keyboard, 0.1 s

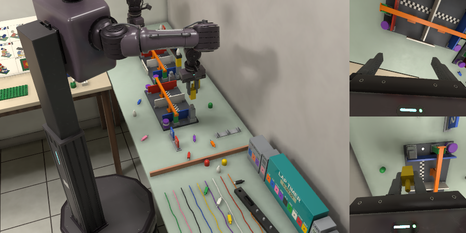R 53 1030 1408, 1 100 1, -94 1 -33, 24. L -233 990 1879, 0 100 0, 51 0 -86, 110. Base. Camera 1963, -2 64 77, 100 3 0

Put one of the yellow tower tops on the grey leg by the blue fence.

R> a1 s12 x11
